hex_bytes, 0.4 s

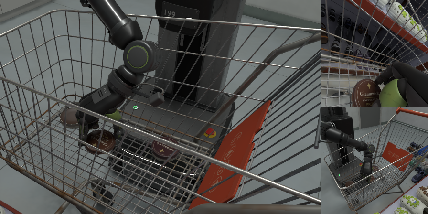R -101 521 519, 2 100 0, -94 1 -34, 46, tips 16 5 113, 17 85 113, 6 50 63, -12 47 58, -25 44 53. Camera 1017, 5 63 78, 100 -8 0

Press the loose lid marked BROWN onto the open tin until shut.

43E8FA75C7F0803D36A01800800800800800800800800800800800800800800800
